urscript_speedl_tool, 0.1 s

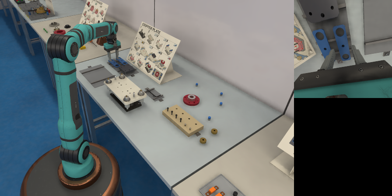R -245 795 1556, 0 100 0, -81 0 -58, 48. Base. Camera 1700, 0 59 80, 100 1 0

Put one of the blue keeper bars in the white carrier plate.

speedl(in_tool([0.002, 0.001, 0.081, 0.00, 0.00, 0.00]), a=5)
rq_move(143)
set_base([0.000, 0.000, 0.00])
